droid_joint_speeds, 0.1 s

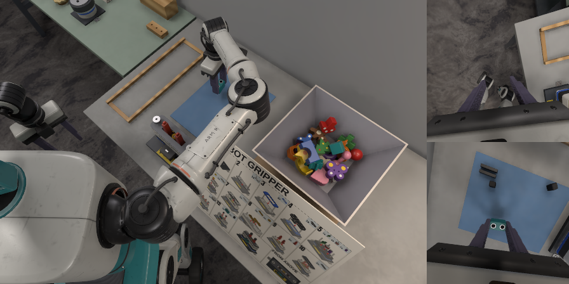R joints 89 40 -104 61 -84 77 -39, 583 -341 58, 1 0 -100, -86 50 -1, 43. L joints 112 39 -116 131 -84 71 -51, 319 140 119, 0 0 -100, 67 -74 0, 70. Torso joints 364. Base. Camera -41 -391 900, 42 7 -90, 3 -100 -7

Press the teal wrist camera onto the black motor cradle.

[0.19, 0.28, 0.02, 0.73, -0.05, 0.14, -0.10, 0.74, 0.00, 0.00, 0.00, 0.00, 0.00, 0.00, 0.00, 0.45, 0.000, 0.000, 0.000, 0.00]
